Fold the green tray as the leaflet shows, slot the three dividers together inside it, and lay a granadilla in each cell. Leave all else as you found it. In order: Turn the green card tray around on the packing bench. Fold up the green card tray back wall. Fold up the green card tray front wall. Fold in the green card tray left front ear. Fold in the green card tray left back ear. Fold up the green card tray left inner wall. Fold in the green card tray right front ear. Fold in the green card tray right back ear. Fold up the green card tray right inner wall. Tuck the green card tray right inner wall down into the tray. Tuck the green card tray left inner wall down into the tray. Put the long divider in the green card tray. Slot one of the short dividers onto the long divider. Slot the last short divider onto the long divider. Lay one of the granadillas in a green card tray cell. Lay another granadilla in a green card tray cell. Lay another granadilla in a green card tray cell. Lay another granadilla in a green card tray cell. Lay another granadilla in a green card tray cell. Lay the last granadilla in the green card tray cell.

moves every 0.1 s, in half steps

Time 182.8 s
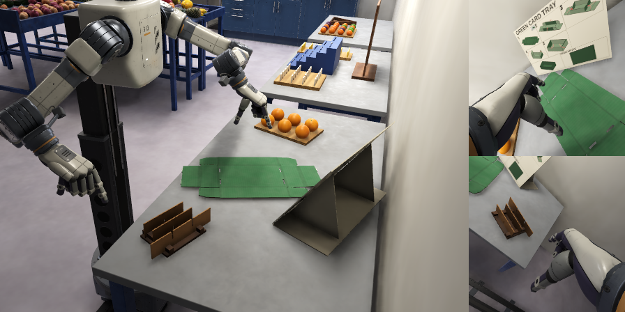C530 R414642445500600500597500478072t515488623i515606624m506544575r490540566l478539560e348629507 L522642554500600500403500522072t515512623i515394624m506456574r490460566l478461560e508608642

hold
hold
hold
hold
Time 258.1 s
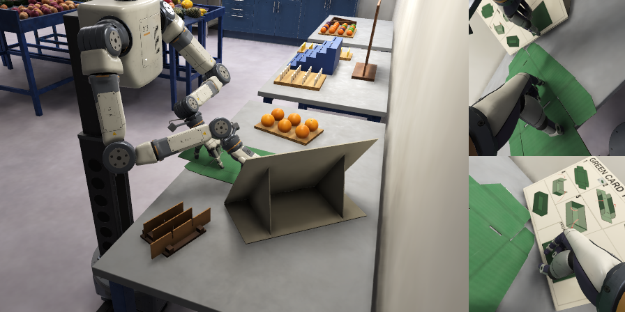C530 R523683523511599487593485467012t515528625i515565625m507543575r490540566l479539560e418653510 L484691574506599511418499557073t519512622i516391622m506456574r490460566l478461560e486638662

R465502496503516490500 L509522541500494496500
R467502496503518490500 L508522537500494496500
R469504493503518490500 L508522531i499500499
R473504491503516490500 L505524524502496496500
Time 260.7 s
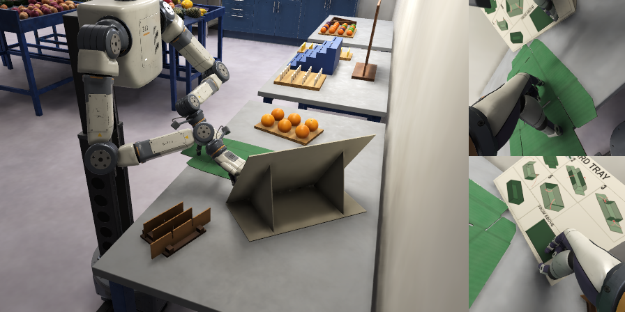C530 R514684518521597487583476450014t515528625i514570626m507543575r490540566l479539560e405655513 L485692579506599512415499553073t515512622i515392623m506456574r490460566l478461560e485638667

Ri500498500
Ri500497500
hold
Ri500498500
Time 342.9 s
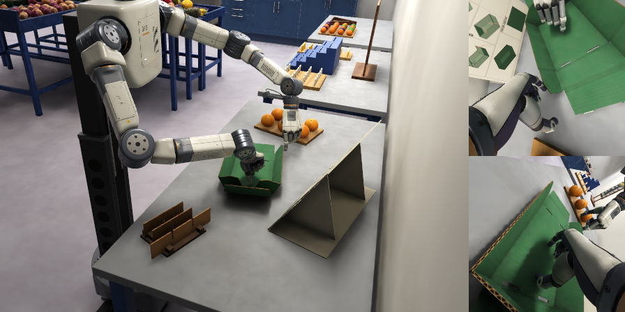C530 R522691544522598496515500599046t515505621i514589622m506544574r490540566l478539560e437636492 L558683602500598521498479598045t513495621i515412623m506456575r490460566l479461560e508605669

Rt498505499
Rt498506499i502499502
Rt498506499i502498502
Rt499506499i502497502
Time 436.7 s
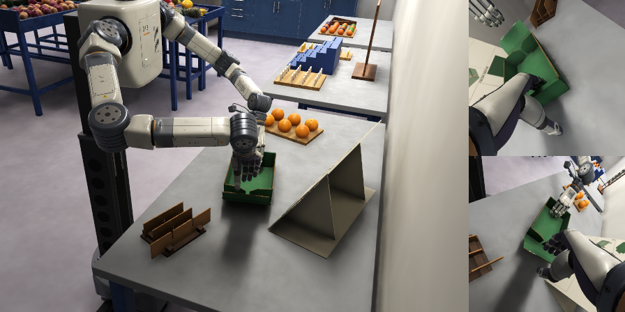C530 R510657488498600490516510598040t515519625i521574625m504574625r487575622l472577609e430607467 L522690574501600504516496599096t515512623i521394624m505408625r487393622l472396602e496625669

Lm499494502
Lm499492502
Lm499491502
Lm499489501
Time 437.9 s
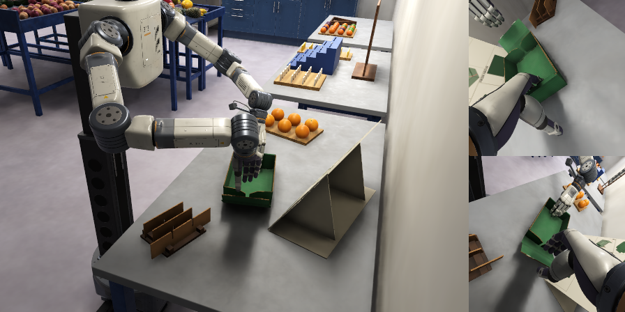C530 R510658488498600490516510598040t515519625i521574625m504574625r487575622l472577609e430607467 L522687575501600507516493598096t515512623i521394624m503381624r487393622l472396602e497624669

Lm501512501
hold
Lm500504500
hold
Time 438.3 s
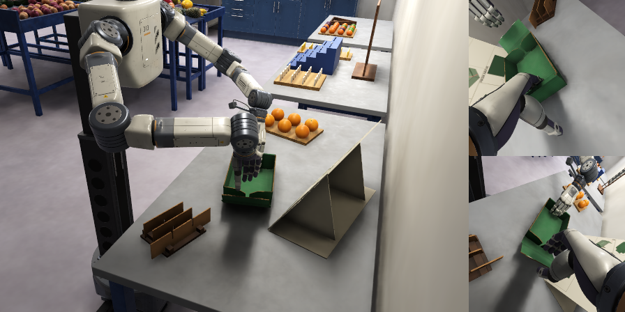C530 R510657488498600490516510598040t515519625i521574625m504574625r487575622l472577609e430607467 L522687576501600507516493598096t515512623i521394624m504393625r487393622l472396602e497624669

hold
hold
hold
hold
hold
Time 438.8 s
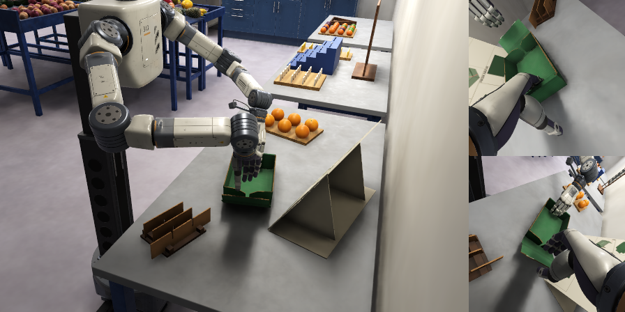C530 R510657488498600490516510598040t515519625i521574625m504574625r487575622l472577609e430607467 L522687576501600507516493598096t515512623i521394624m504393625r487393622l472396602e497624669

hold
hold
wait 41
R501502488 L498500486500498498500
R499506474 L495500472499498494500
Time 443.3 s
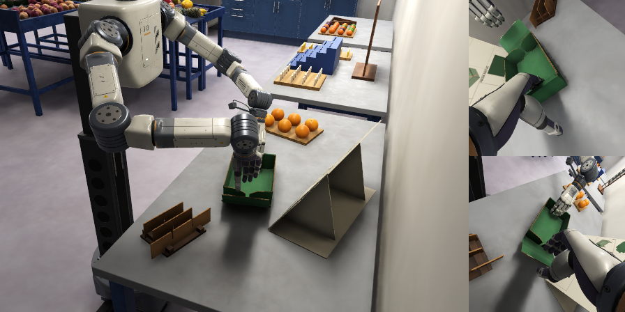C530 R510658487498600490516510598040t515519625i521574625m504574625r487575622l472577609e430607467 L522687574501600507516493599096t515512623i521394624m504393625r487393622l472396602e497624669

R501510454500498500500 L490500451499498490500
R499516442500496500500 L487502443498498486500
R500528446 L491506453
R499540458 L495512474499498494500
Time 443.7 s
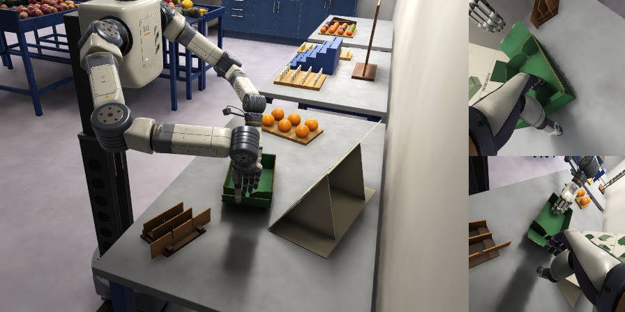C530 R510662477499600491514510598040t515519625i521574625m504574625r487575622l472577609e431607468 L520688565508599507514492599096t515512623i521394624m504393625r487393622l472396602e498625662

R499548478 L499514492
R501548492 L498512498
R500540500 L500510500
R500530500 L500510500
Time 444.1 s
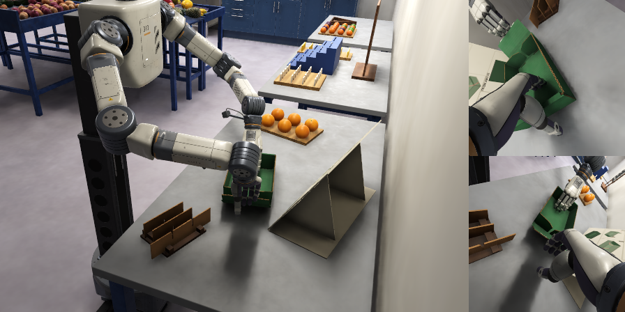C530 R510670475498600490514510598040t515519625i521574625m504574625r487575622l472577609e433610470 L520690564509599506513493599096t515512623i521394624m504394625r487393622l472396602e497626661

R500516500
Lm501499501
L500508502502500500500m501499501
hold
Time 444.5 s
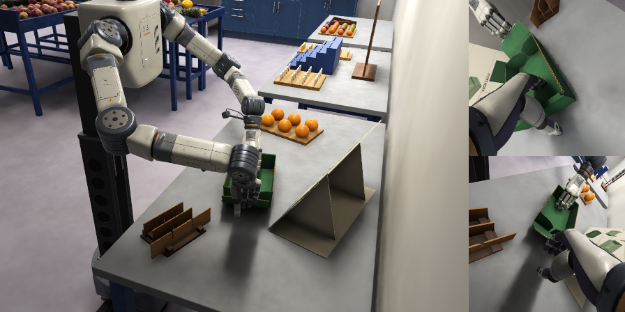C530 R510671475499600490515510598039t515519625i521574625m504572625r487575622l472577609e433611470 L520690564510599505513494599096t515512623i521394624m504395625r487393622l472396602e497627661

Rm501504501
Lm501498500
hold
Rm500505501
Lm500497501
Rm500506501
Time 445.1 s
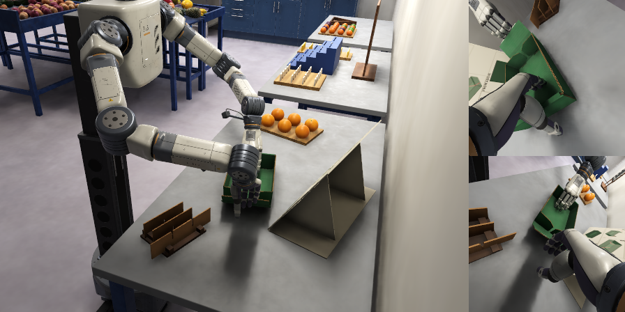C530 R510671475499600491515510598039t515519625i521574625m504573625r487575622l472577609e433611470 L520690564510599504513494599096t515512623i521394624m504395625r487393622l472396602e497627662

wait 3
Rm500506501
Lm501496499
hold
hold
Rm500505501
Lm500496500
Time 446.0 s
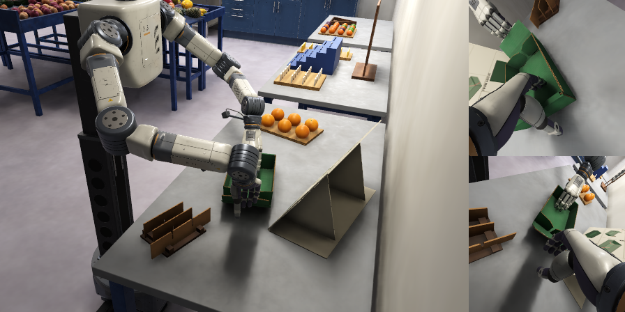C530 R510671475499600491515509598040t515519625i521574625m504574625r487575622l472577609e433611470 L520690564510599505513494599096t515512623i521394624m504394625r487393622l472396602e497627662

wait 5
Lm501495500
hold
hold
hold
hold
Lm500497500
Lm500498500
hold
hold
hold
Lm500499500
hold
Rm500504501
hold
Lm501499501
hold
Rm500504500
Lm500500501
hold
hold
hold
Lm501500500
hold
hold
Rm501504501
R503502506
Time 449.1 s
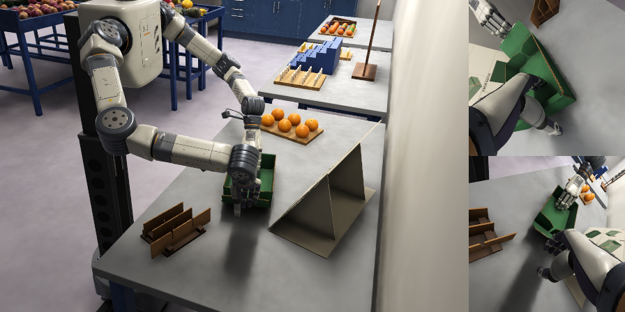C530 R510671475499600491515509598040t515519625i521574625m504574625r487575622l472577609e433611470 L520690564510599504513494599096t515512623i521394624m504393625r487393622l472396602e497627662

R504494514
R505488528
R507486543
R509490557
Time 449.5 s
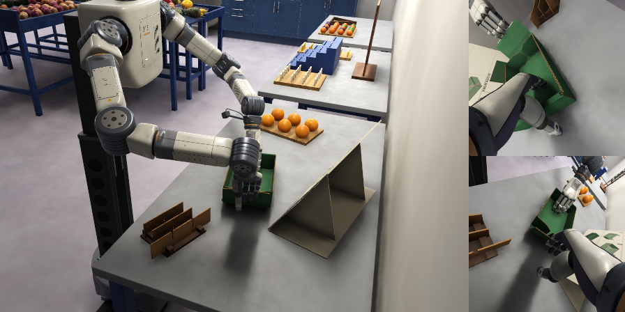C530 R511669480499600491515509598041t515519625i521574625m505576626r487575622l472577609e432610470 L520690564510599505513494599096t515512623i521394624m504393625r487393622l472396602e497627662

R511490575m500504500e502500502
R514484583m499502500
R514478587m499500500 Lm500501500
R514482587m499499500
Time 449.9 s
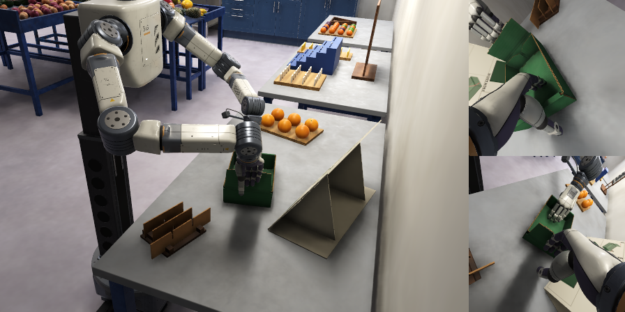C530 R513665496499599490514510598042t515519625i521574625m504577626r487575622l472577609e433611470 L520690564510599505513494599096t515512623i521394624m504393625r487393622l472396602e497627662

R513492581
R513502577m500499499 Lm500501501
R511512565
R510520555m500501500
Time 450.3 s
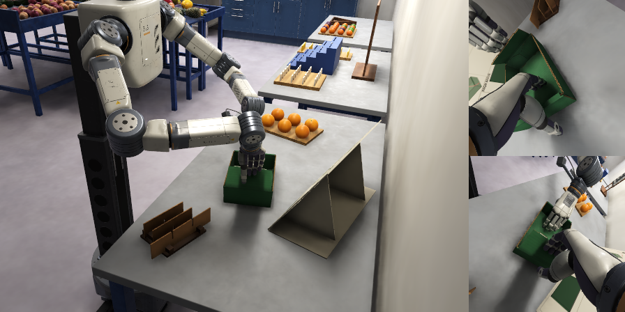C530 R515666510499599490514510598040t515519625i521574625m504573624r487575622l472577609e437614473 L520690564510599505513494599096t515512623i521394624m504393625r487393622l472396602e497627661

R507526541
R505530530m500503501
R503534512 Lm501501501
R502536500
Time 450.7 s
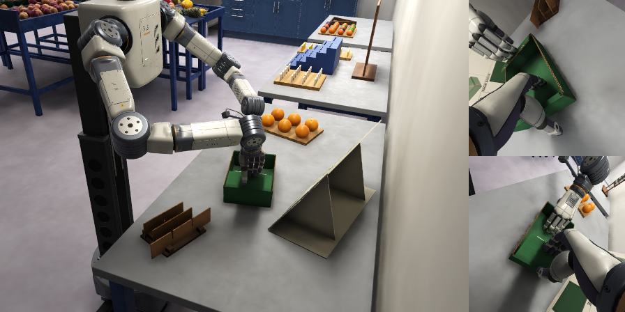C530 R516671516498600490514510598040t515519625i521573625m504575625r487575622l472577609e439617476 L520690564510599505513494599096t515512623i521394624m504393625r487393622l472396602e497627661

R501534488502500500500i501503501 Lm501502501
R498534482504500500500
R498536482506500499500
R499534488508500499500m500499500
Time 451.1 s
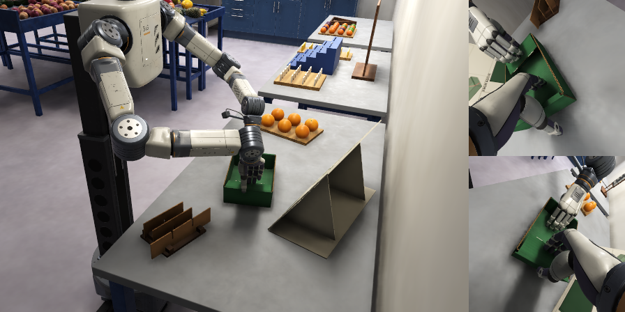C530 R516677513499600494514506599042t515519625i522576626m504576625r487575622l472577609e438619477 L520690564510599504513494599096t515512623i521394624m504393625r487393622l472396602e497627661

R499524494i500499500
hold
Rm500498501
hold
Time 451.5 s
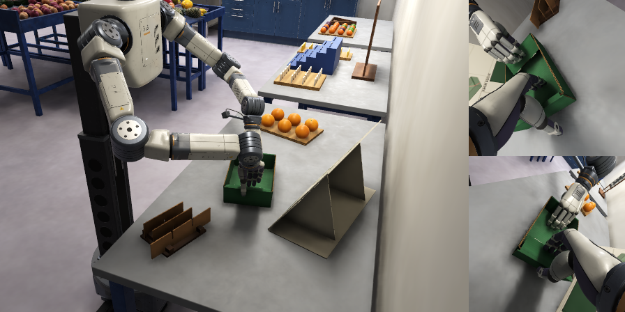C530 R515679513499600496514504599041t515519625i522575626m504575625r487575622l472577609e437620478 L520690564510599504513494599096t515512623i521394624m504393625r487393622l472396602e497627661

Lm500503501
R502508498500500500500t500506500i499494500m500494500r500495500l500494500
R502522496506500499500
R501534494510500499500t500505500i500494500m500494500r500495500l500495500
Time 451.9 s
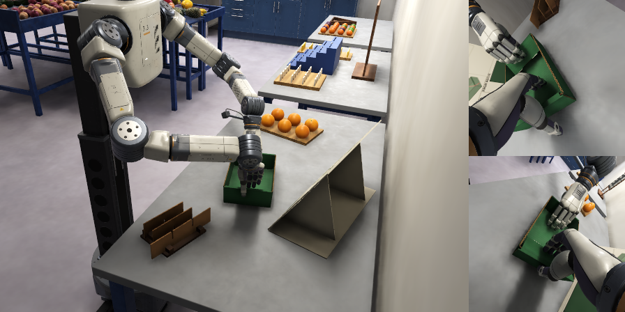C530 R515681513500600498514502599033t515523625i521570626m504571626r487571622l472571609e437621478 L520690564510599504513494599096t515512623i521394624m504393625r487393622l472396602e497627661

R499540492t500501500i500498500m500499500r500494500l500495500 Lm501503501
R499536492t501506498i500496499m500499499
R501526492t501508498i500494499m500498499r500495500l500496500
R501516490r500498499l500497500
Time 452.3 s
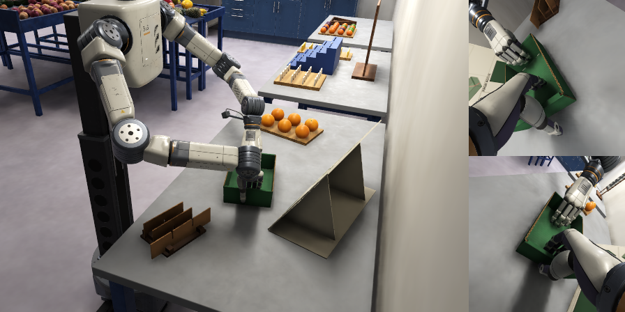C530 R515687512500600500514500599023t516529623i521566625m504569625r487565622l472567609e437623480 L520690564510599504513494599096t515512623i521394624m504393625r487393622l472396602e497627661

R501512490r500498499
R499510490t500504500i500496499m500498500l500498500e502496496
R499510490t500504500i500494499
Rt500505499m500498500 Lm501504501
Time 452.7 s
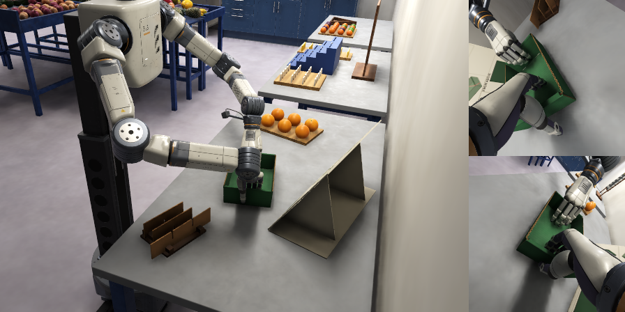C530 R515688511501600501514499599021t516531624i521567625m504568625r487566621l472564609e437623479 L520690564510599504513494599096t515512623i521394624m504393625r487393622l472396602e497627661

R501506490t500506498i499492498m500497499
R501504492t500507498i499491498
R501504492t500508498 Lm501505501
R499502494t501509497i500491497
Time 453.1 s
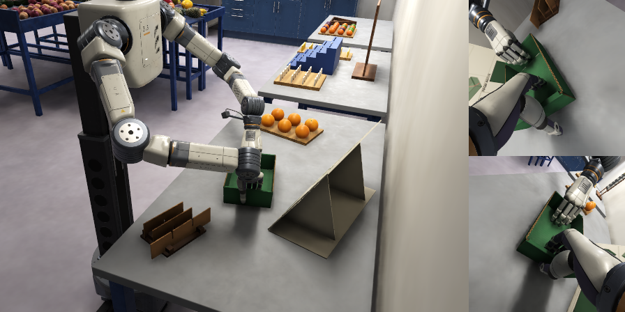C530 R515687511500600501514499599020t515532623i521566625m504567625r487566621l472564609e437623479 L520690564510599504513494599096t515512623i521394624m504393625r487393622l472396602e497627661

Rt501512496i500489497m501495499l500499500
Rt501513496i500488497
Rt501514496r501497500l500499500
Rt501515496i499488497m500495499
Rt501517494i499487496
Rt502518494m500495498r500496499 Lm500505501
R502500496t502520493i500485496m500493498l500499500
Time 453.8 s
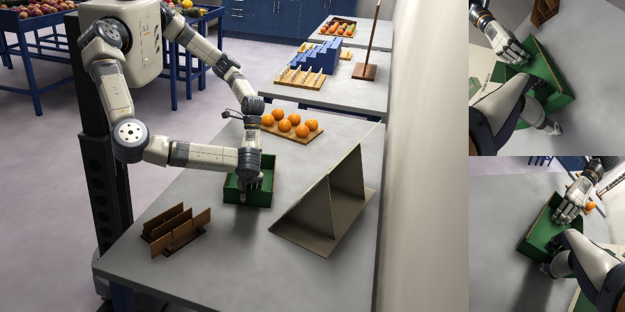C530 R515687511500600501514499599019t515532623i521566625m504566625r488565622l472563609e437623479 L520690564510599504513494599096t515512623i521394624m504393625r487393622l472396602e497627661

R502498496
Rt502522492i499484495l500499500
hold
Rt502524490i499483494m500492497
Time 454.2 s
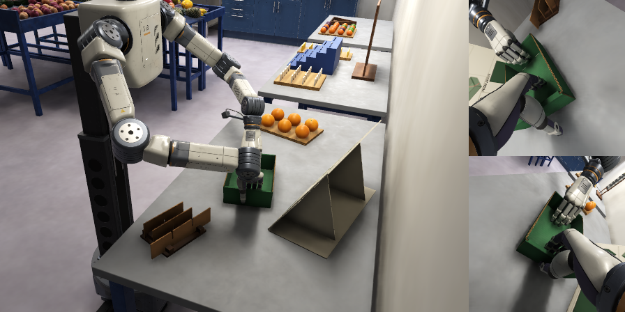C530 R515687511500600501514499599019t515532624i521565625m504566625r487565622l472562609e437623479 L520690564509599504514494599096t515512623i521394624m504393625r487393622l472396602e497627661

Rt503526490i499482494m500491497r500496499l500499500
Lm500505502
Rt503527489i499481494
R502496496t503528488m501491497r501495499
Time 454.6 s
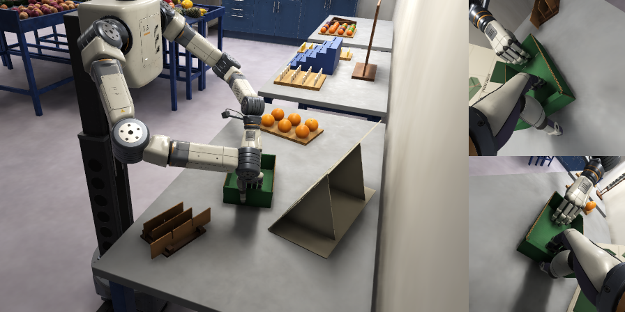C530 R515687510500600500514500599015t515534623i520563625m503564625r487563621l472561609e437623479 L520690564510599504514494599096t515512623i521394624m504394626r487393622l472396602e497627661

R502494498t504529487i500480493m501491497l500498500
R502492500t504530487i500480493m501491497
Rt504530486i499481493m500492497r500496499l500498500 Lm500504501
Rt504529486i499482493m500492497l500498500
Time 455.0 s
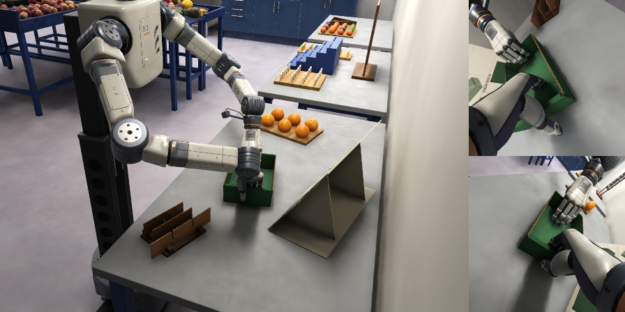C530 R515687510500600500514500599004t516539622i521558625m504559624r488560621l472559609e437622479 L520689563510599504514495599096t515512623i521394624m504396626r487393622l472396602e497627662

Rt504529485i499481492m500492497l501498500 Lm500502500
Rt504530484i499480491r500497499l501498499 Lm500501500
R502500502t504532483i497480491m501492497l501498499
R500508502t503533482i494480491 Lm499500501
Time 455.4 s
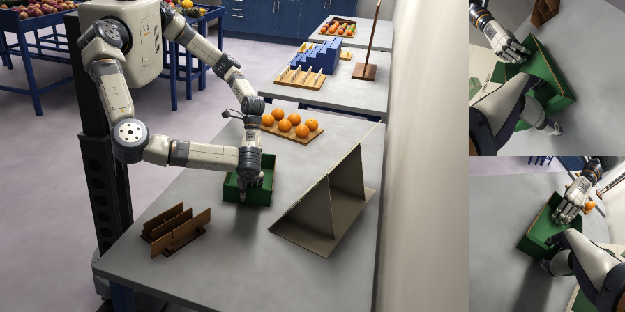C530 R515687510500600500515500599004t518538623i528556625m504557624r488558620l473558609e437622479 L520689564509599504514495599096t515512623i521394624m505396625r487393622l472396602e497627662

R498520500
R500524500 Lm499499501
R502524500
R502528500
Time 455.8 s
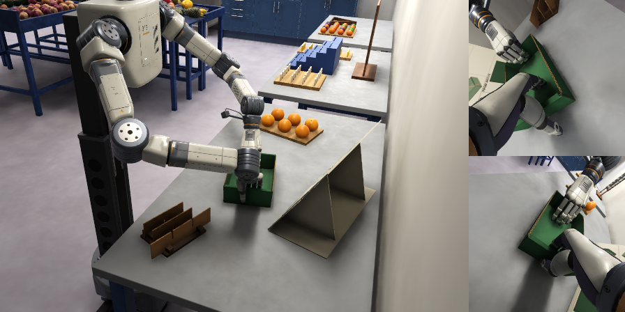C530 R515688510501600500514499599003t515539623i517557624m504557624r488558620l473558609e437623480 L520690564510599505513494599096t515512623i521394624m503395626r487393622l472396602e497627661

R502532500 Lm501499500
R502536500
R502538500
R502538500 Lm502499500
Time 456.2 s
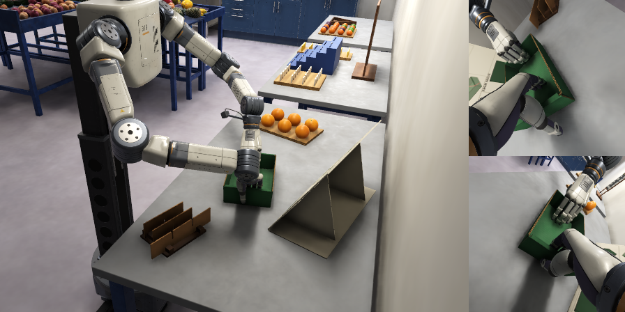C530 R515689510501600500514499599003t516539623i517556624m505557624r488558620l473558609e437623480 L520690564510599505513494599096t515512623i521394624m503394625r487393622l472396602e497627661

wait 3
Lm502499500
hold
R500528500
R500520500 Lm502499501
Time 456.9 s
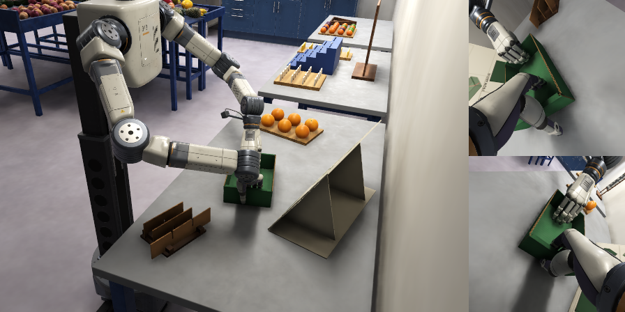C530 R515689510501600500514499599003t516539623i517556624m505557624r488558620l473558609e437624480 L520690564510599505513494599096t515512623i521394624m504394625r487393622l472396602e497627661

R500510500
R500504500 Lm502498501
R502500500
R502498500
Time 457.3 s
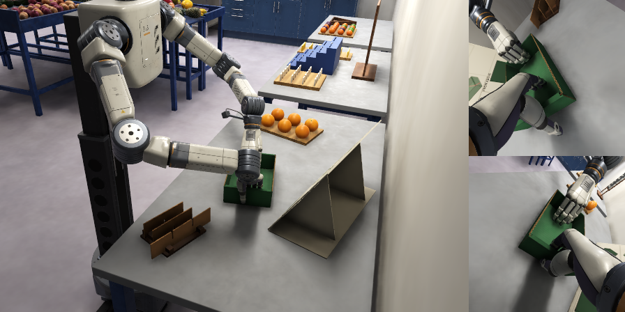C530 R515689510500600500514500599003t516539623i517557624m505558624r488558620l473558609e437623480 L520690564510599504513494599096t515512623i521394624m506395626r487393622l472396602e497627662

Lm500497500
hold
Lm499497500
hold
Lm499496499
R500500502 Lm499496499
R500498502 Lm498496499
hold
Lm498496500
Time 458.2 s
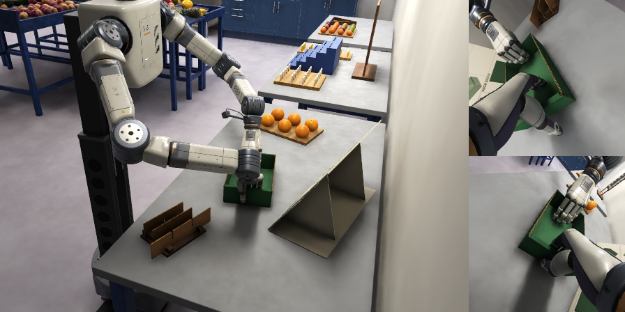C530 R515688510500600500514500599004t516539623i516557624m505558624r488558620l473558609e437623480 L520690564509599505514494599096t515512623i521394624m504393625r487393622l472396602e497627662

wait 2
Rt504532483i503481491
Rt502516494i502490497m500496499r500499500l499500500 Lm500499501
Rt500499500i501500500m500501500r500501500l500501500 Lm500500501
Rt500498500i500502500m500502500r500503500l500502500 Lm500501501
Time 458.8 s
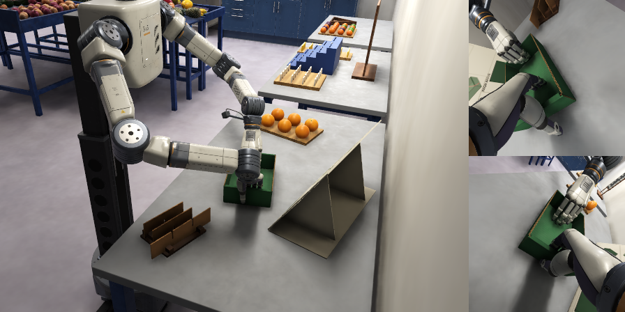C530 R515688510500600500514500599006t516537623i517557625m504558624r488559621l473558609e437623480 L520690564510599505513494599096t515512623i521394624m503391625r487393622l472396602e497627662

Rt500497500i499504500m500504500r500505500l500505500
Rt500488500i499512500m500510500r500511501l500512500 Lm501502501
Rt500479500i500516500m500516501r500513501l499514501
Rt500483501i502515501m500514501r500512501l500513501 Lm501503501
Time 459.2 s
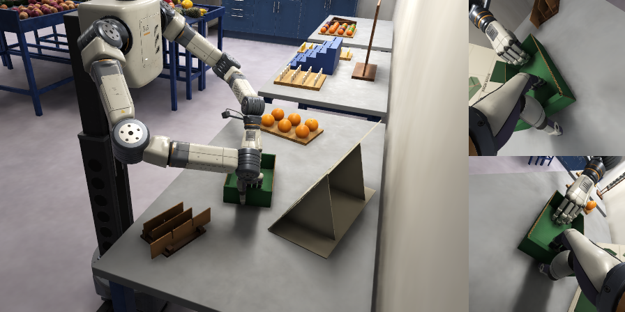C530 R515688511500600500514500599029t516525624i516568625m504569625r488569621l473570609e437623480 L520690564510599505513494599096t515512623i521394624m503391625r487393622l472396602e497627662

Rt499491501r500508500l500510500 Lm501504501
Ri502504500
Ri503501500 Lm501504501
Rt500501500r500501500 Lm501505501
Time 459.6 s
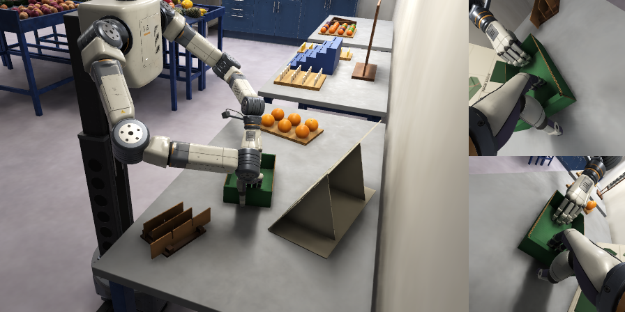C530 R515688510500600500514500599047t515516625i519577625m504577625r487577621l473580609e437623480 L520690564510599504513494599096t515512623i521394624m504392625r487393622l472396602e497627661

hold
hold
Lm501505501
hold
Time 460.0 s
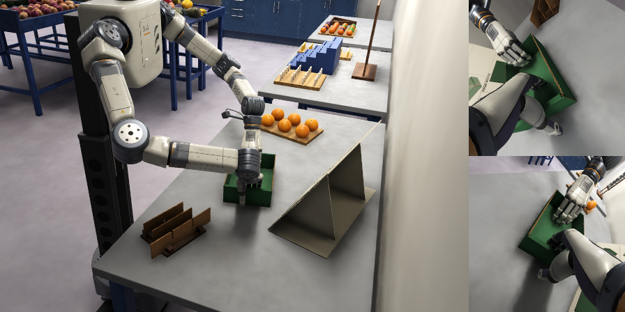C530 R515688510500600500514500599046t515516625i521577626m504577625r487578621l473580609e437623480 L520690564510599504513494599096t515512623i521394624m504393625r487393622l472396602e497627661

hold
Lm500504502
Lm500503502
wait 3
Lm500502501
R502494500 L500502504
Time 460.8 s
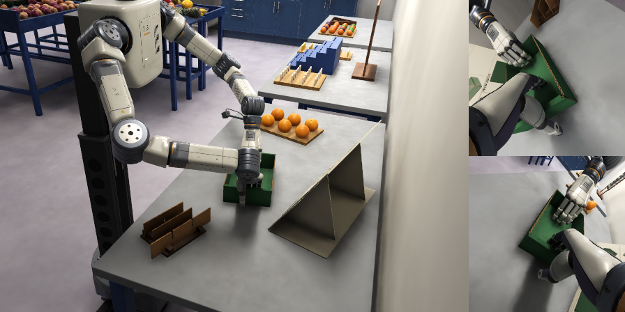C530 R515688510500600500514500599046t515516625i521577626m504577625r487578621l473580609e437623480 L520690564510599504513494599096t515512623i521394624m504395626r487393622l472396602e497627662

R502486500 L500490504
R502466498 L502466502m500502500
R500446498 L502438500m500500499
R500430498 L500418500m500498499
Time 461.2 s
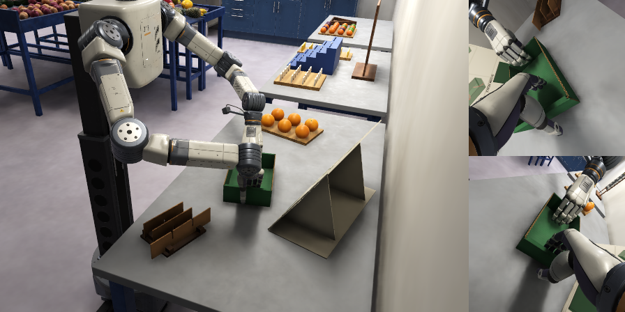C530 R515682510500600500514500599046t515516625i521577626m504577625r487578621l473580609e436621478 L520684564509599506513493599096t515512623i521394624m504396626r487393622l472396602e498624662

R498426500 L500412500m500497499e525460509
R500434500 L500420500
R500444500 L502434500
R500466500 L500458500
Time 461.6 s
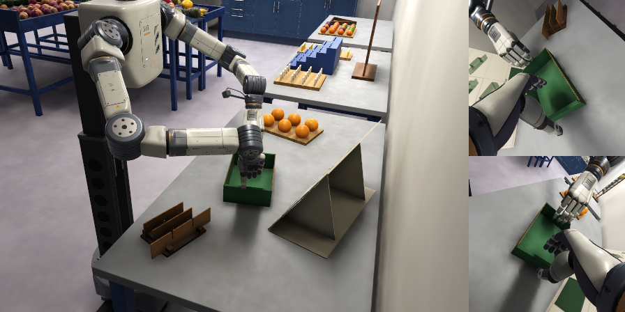C530 R515669510500600500514500599046t515516625i521577626m504577625r487578621l473580609e435617475 L520668564509599506513493599096t515512623i521394624m504394625r487393622l472396602e502618664

R500482500
Re502492496 L500496500
hold
hold
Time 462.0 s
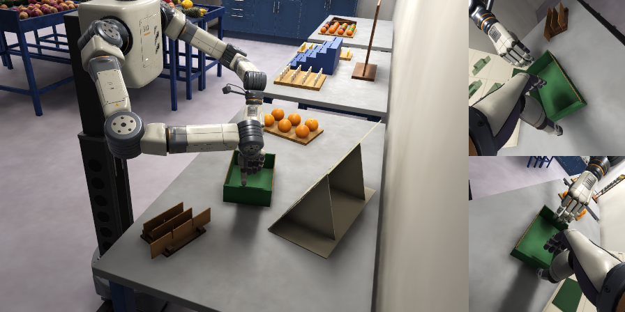C530 R515667510500600500514500599046t515516625i521577626m504577625r487578621l473580609e436615474 L520666564509599506513493599096t515512623i521394624m504393625r487393622l472396602e503617664

hold
L500500500
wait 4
R498502500
hold
hold
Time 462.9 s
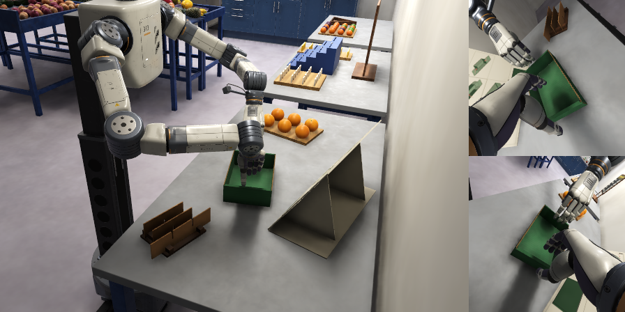C530 R515667510500600500514500599046t515516625i521577626m504577625r487578621l473580609e435615474 L520666564509599506513493599096t515512623i521394624m504393625r487393622l472396602e503617664

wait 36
Li501500500r500511501l500503502
Li502500500m501500500r501545492l501524507
Lm502500500r502564464l506556494
Lr502549446l507560465
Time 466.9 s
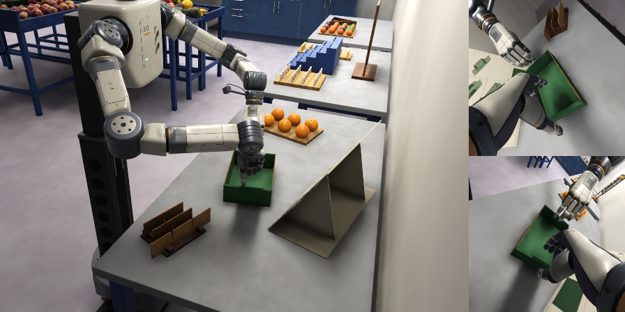C530 R515667510500600500514500599046t515516625i521577626m504577625r487578621l473580609e435615474 L520666564509599506513493599096t515512623i523394624m505393625r488441611l475426609e503617664

Lr501519457l505536454
Lr501502479l501509468
hold
Ll500498496
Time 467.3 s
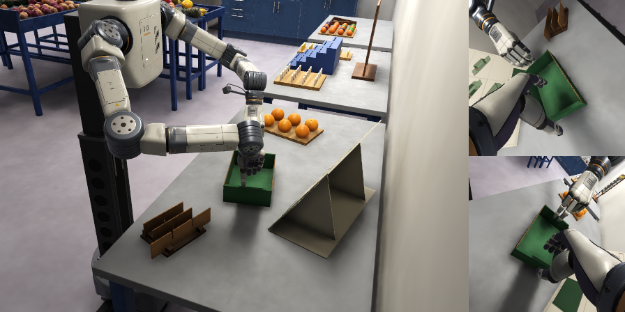C530 R515667510500600500514500599046t515516625i521577626m504577625r487578621l473580609e435615474 L520666564509599506513493599096t515512623i523394624m506393625r490460567l478462563e503617664

Rt500499500i500501500m500501500 Lr500499499l500499497
Rt500494501i501508502m500504501r500496499l500499500
Rt500484501i502518501m500513501r500481490l502486498
Rt500477499i502520499m501522500r502464468l505466485 Ll501500499
Rt500479497i502517498m502524499r503469452l506461463
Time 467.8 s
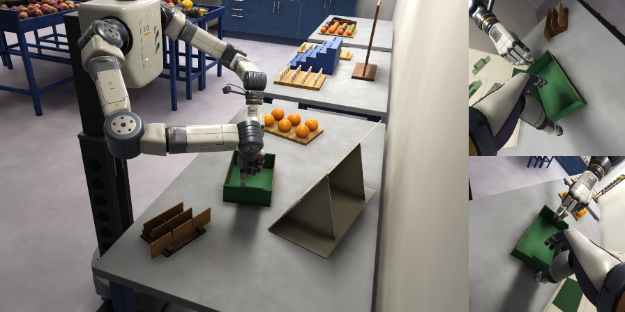C530 R515667510500600500514500599076t515501626i523594627m504590626r488555608l475562605e435615474 L520666564509599506513493599096t515512623i523394624m506393625r490459566l478461560e503617664

Ri501511498r502484462l504476459
Ri501506498l501494469
Rl500500488
Rr500500498l501500497
